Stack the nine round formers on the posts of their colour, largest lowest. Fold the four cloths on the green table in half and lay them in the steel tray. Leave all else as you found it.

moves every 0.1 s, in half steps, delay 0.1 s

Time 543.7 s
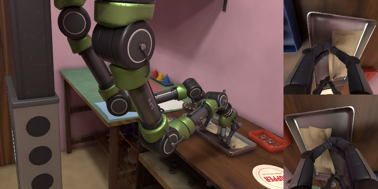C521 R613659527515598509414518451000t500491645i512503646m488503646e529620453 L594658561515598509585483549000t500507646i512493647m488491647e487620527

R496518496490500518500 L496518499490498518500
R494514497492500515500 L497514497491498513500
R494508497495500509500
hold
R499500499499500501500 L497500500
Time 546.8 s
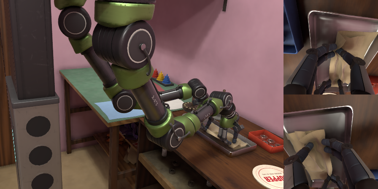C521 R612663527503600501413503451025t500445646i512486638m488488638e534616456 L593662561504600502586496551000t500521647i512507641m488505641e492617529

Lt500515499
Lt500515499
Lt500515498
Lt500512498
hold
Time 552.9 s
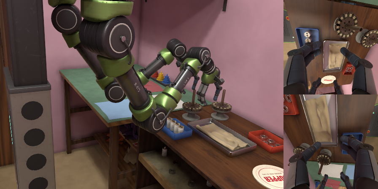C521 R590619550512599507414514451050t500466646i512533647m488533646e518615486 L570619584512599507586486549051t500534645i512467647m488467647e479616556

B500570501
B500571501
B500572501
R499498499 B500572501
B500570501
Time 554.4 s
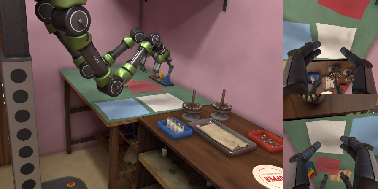C521 R543618632512599507415514450050t500466646i512533647m488533646e473615568 L523619666512599507585486550051t500534645i512467647m488467647e432616637

hold
hold
hold
hold
hold
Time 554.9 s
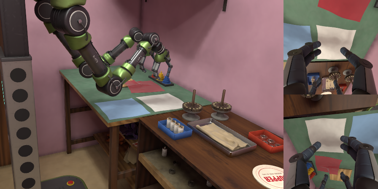C521 R542619634512599507414514450050t500466646i512533647m488533646e472615570 L522619668512599507586486550051t500534645i512467647m488467647e431616639

R500504503 L500506503
R504514501499500501500 L506512503499500501500
R511526502497500503500 L513524504497500503500
R517536505497502506500 L519534506497500506500
R523546507497502506500 L523546510497500506500
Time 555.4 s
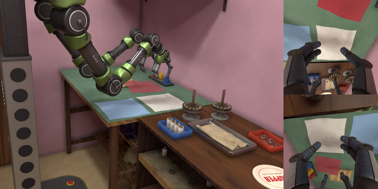C521 R543621634511599506414513450050t500466646i512533647m488533646e472615570 L523621669511599506586487550051t500534645i512467647m488467647e432615639

R526554510496502507500 L528556511496500507500
R528560511496502507500 L529560513496500507500
R528562511496502507500 L529562513496500507500
R529564510496502507500 L530562514496500507500
R529562510496502507500 L532562512495498506500
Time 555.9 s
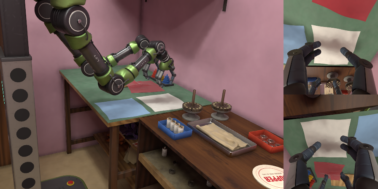C521 R549633637506600503413507451050t500466646i512533647m488533646e474614570 L529633672505600503586494550051t500534645i512467647m488467647e434613641

R528564511496502507500 L530564514495498506500
R526564510496502507500 L528564511495500506500
R522566509 L523566510497500506500
R517566508497500503500 L519566509
R512564505499500501500 L513564506499500501500
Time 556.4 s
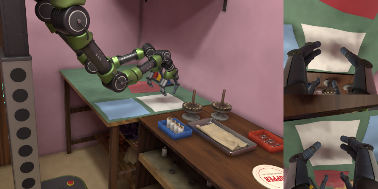C521 R555647639500600500412500452050t500466646i512533647m488533646e478610572 L536647674500600500586500551051t500534645i512467647m488467647e439610643

R507558504 L507558504
R503548500 L504550501
R500540500 L501540501
R500528500 L500528500
R500520500 L500518500
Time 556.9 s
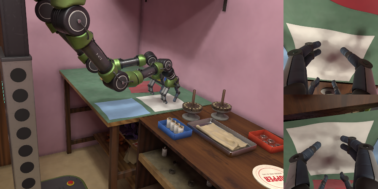C521 R557658640499600499412498452050t500466646i512533647m488533646e479610572 L538659675499600499586502551051t500534645i512467647m488467647e440609644

L499510499
hold
hold
hold
R499500499
R499506499 L499506499
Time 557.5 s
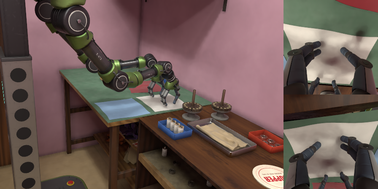C521 R557662640499600499412499452050t500466646i512533647m488533646e479610572 L538662676499600499586501551051t500534645i512467647m488467647e440609644

R500516497 L499514499
R500520497 L500518497
R500518497 L500516497
R499514499 L500512497
R497512497 L497510497
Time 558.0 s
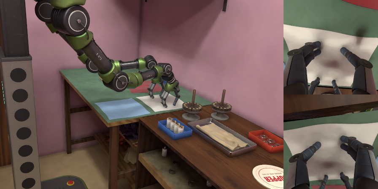C521 R557665640499600499412499452050t500466645i512533647m488533646e479610572 L538665675499600499586501551050t500534645i512467647m488467647e440609643

R497510497 L499508499
R497508497
L499506499
R497506497 Li500501501
hold
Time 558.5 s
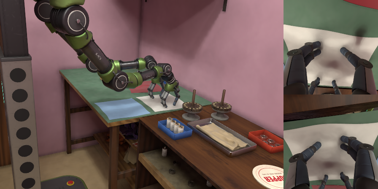C521 R557665640500600500412500452050t500466645i512533646m488533646e479610572 L538665675499600499586501551050t500534645i512466646m488467646e440608644

Lt500501501
hold
Li500501500
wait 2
Rt500505500i500495500m500495500 L499506499t500495500i500505500m500505500
hold
L499504499t500495500
R497506497t500505500i500495500m500496500 Lt500495500i500505500m500505500
